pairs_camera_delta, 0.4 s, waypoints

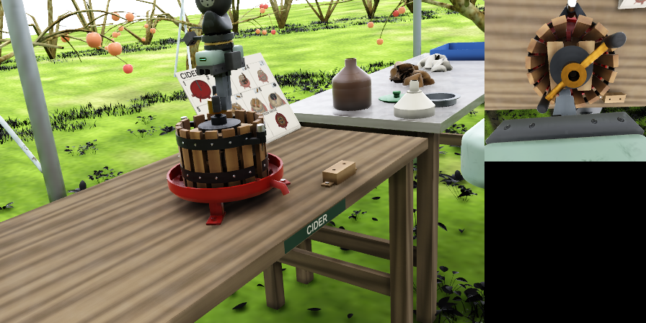R -37 -126 1099, 10 95 31, 59 -31 74, 0. Base. Camera 445, -10 -95 -30

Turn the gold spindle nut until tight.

position x=-62 y=+0 z=+28 rotation rx=-0.1 ry=+0.0 rz=-0.1 | base forward=+0 left=+0 turn_left=+0.0
